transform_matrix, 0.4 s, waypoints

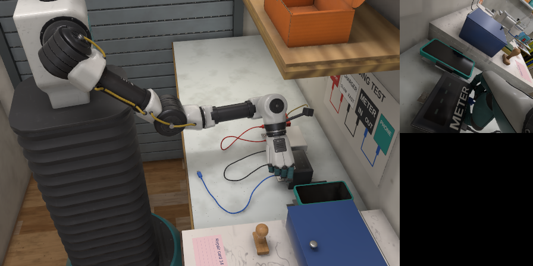R 566 -337 41, 13 2 -99, -20 -98 -4, 11, tips 12 29 107, 17 64 109, 7 45 63, -10 43 56, -22 42 51. Base. Camera 135 -1095 907, 17 76 -63, 97 -24 -4
matrix: 0.971 -0.201 0.127 0.566 -0.205 -0.979 0.017 -0.337 0.121 -0.042 -0.992 0.041; gripper: 0.011; thumb: 0.012 0.029 0.107; index: 0.017 0.064 0.109; middle: 0.007 0.045 0.063; ring: -0.010 0.043 0.056; little: -0.022 0.042 0.051
base: 0.000 0.000 0.000

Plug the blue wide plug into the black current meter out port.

matrix: 0.972 -0.195 0.132 0.559 -0.199 -0.980 0.022 -0.336 0.125 -0.048 -0.991 0.064; gripper: 0.015; thumb: 0.016 0.027 0.107; index: 0.017 0.069 0.107; middle: 0.006 0.043 0.073; ring: -0.010 0.041 0.064; little: -0.021 0.039 0.058
base: -0.001 0.000 -0.001
